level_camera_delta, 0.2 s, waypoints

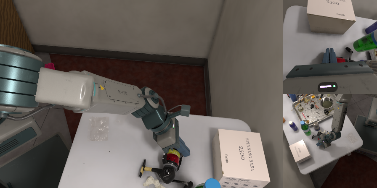R 139 688 334, 60 75 -28, -10 -28 -96, 2. Camera 731, 0 77 63, 100 0 0

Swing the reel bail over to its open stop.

R501497493515513493498
